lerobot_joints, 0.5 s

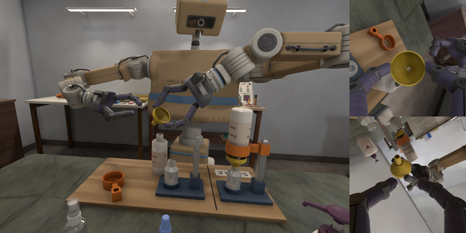R joints 56 68 -66 117 -15 35 7, 363 -128 228, 8 99 -8, -85 12 52, 29, tips 0 -23 146, 0 23 147. L joints 103 32 -93 119 -35 -4 -103, 391 -24 222, 21 -78 -59, -29 -62 73, 46, tips 0 32 146, 0 -31 146. Torso joints 401. Base. Camera 831 123 325, -94 -24 -23, -26 97 3
{"right_j1.pos": 56.2, "right_j2.pos": 67.9, "right_j3.pos": -66.5, "right_j4.pos": 117.5, "right_j5.pos": -14.8, "right_j6.pos": 35.1, "right_j7.pos": 6.9, "right_grip.pos": 23, "right_thumb_x.pos": 0.0, "right_thumb_y.pos": -23.4, "right_thumb_z.pos": 146.0, "right_index_x.pos": 0.0, "right_index_y.pos": 22.6, "right_index_z.pos": 146.7, "left_j1.pos": 103.2, "left_j2.pos": 32.4, "left_j3.pos": -93.3, "left_j4.pos": 119.1, "left_j5.pos": -34.9, "left_j6.pos": -4.2, "left_j7.pos": -102.6, "left_grip.pos": 37, "left_thumb_x.pos": 0.0, "left_thumb_y.pos": 31.9, "left_thumb_z.pos": 145.9, "left_index_x.pos": 0.0, "left_index_y.pos": -31.1, "left_index_z.pos": 146.4, "t1.pos": 400.8, "forward.pos": 0.0, "left.pos": 0.0, "turn_left.pos": 0.0}

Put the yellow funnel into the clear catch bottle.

{"right_j1.pos": 58.3, "right_j2.pos": 68.1, "right_j3.pos": -69.5, "right_j4.pos": 117.5, "right_j5.pos": -13.3, "right_j6.pos": 35.2, "right_j7.pos": 7.2, "right_grip.pos": 23, "right_thumb_x.pos": 0.0, "right_thumb_y.pos": -23.9, "right_thumb_z.pos": 146.0, "right_index_x.pos": 0.0, "right_index_y.pos": 23.2, "right_index_z.pos": 146.7, "left_j1.pos": 113.7, "left_j2.pos": 24.4, "left_j3.pos": -102.9, "left_j4.pos": 113.4, "left_j5.pos": -42.6, "left_j6.pos": 0.6, "left_j7.pos": -137.0, "left_grip.pos": 25, "left_thumb_x.pos": 0.0, "left_thumb_y.pos": 21.5, "left_thumb_z.pos": 143.9, "left_index_x.pos": 0.0, "left_index_y.pos": -16.0, "left_index_z.pos": 143.3, "t1.pos": 401.2, "forward.pos": 0.0, "left.pos": 0.0, "turn_left.pos": 0.0}
